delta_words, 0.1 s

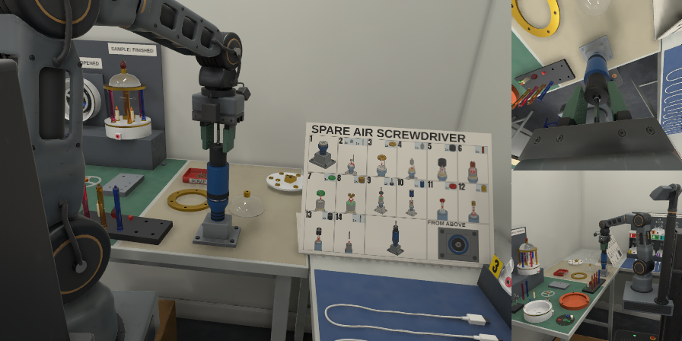R -70 217 711, 0 100 0, 95 0 -31, 36. Base. Camera 447, 2 36 93, 100 -5 0

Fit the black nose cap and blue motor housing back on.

R down 2 tipaway 0 open 10 B500500500
